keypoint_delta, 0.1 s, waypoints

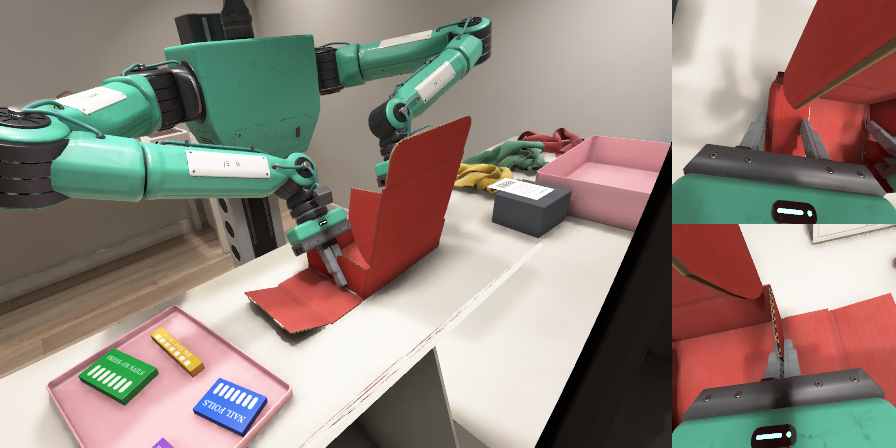R -22 380 512, 37 82 -43, -76 0 -65, 2. L 133 337 659, 15 90 -41, -77 -15 -62, 50. Base. Camera 1184, -4 46 89, 100 9 0

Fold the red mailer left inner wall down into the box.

R501500500495500496502500503 L501501500503500503497499497 B500500500
